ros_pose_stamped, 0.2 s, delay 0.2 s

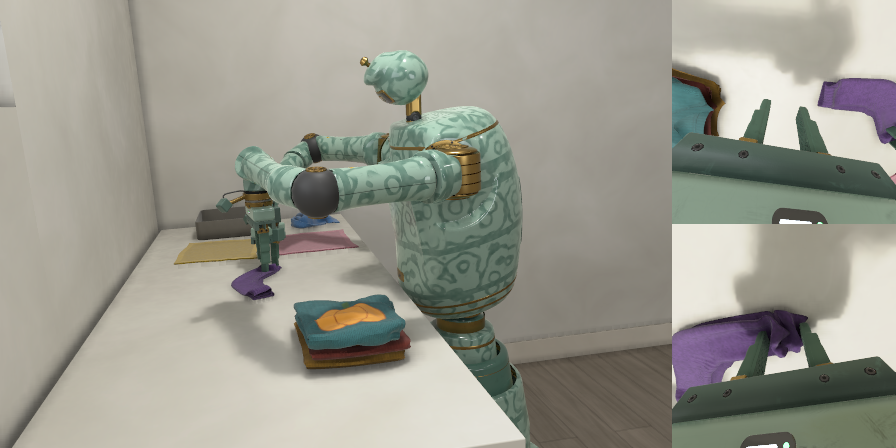R 482 -251 815, 3 4 -100, -59 -81 -6, 41. L 500 72 933, 0 0 -100, 17 -99 0, 35. Base. Camera 506 1372 1282, -13 -97 -22, -99 15 -6
right_pose: {position: {x: 0.4821, y: -0.2513, z: 0.8151}, orientation: {x: -0.951, y: 0.309, z: -0.009, w: 0.026}}
right_gripper: {position: 0.0412}
left_pose: {position: {x: 0.4999, y: 0.0721, z: 0.9328}, orientation: {x: -0.996, y: -0.084, z: -0.002, w: 0.002}}
left_gripper: {position: 0.0346}
base: {forward: 0.0000, left: 0.0000, turn_left: 0.000}

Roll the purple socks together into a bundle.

right_pose: {position: {x: 0.4848, y: -0.2479, z: 0.8124}, orientation: {x: -0.950, y: 0.310, z: -0.009, w: 0.027}}
right_gripper: {position: 0.0312}
left_pose: {position: {x: 0.5001, y: 0.0720, z: 0.9327}, orientation: {x: -0.996, y: -0.084, z: -0.002, w: 0.002}}
